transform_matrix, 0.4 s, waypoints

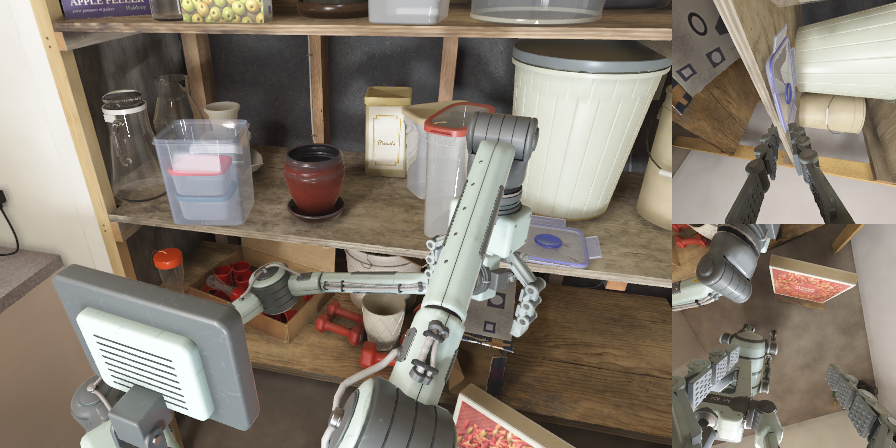R 467 -215 170, 0 0 -100, 0 -100 0, 116. L 787 -130 46, 96 -10 -27, 28 17 95, 16. Camera -10 -456 591, 59 64 -49, 72 -69 -2
right matrix: 1.000 0.000 0.000 0.467 0.000 -1.000 0.001 -0.215 0.000 -0.001 -1.000 0.170; gripper: 0.116
left matrix: 0.047 0.278 0.959 0.787 0.981 0.166 -0.096 -0.130 -0.186 0.946 -0.265 0.046; gripper: 0.016

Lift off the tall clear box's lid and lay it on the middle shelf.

right matrix: 1.000 0.000 0.000 0.467 0.000 -1.000 0.000 -0.215 0.000 0.000 -1.000 0.170
left matrix: 0.044 0.282 0.958 0.786 0.982 0.166 -0.094 -0.130 -0.186 0.945 -0.270 0.046; gripper: 0.056
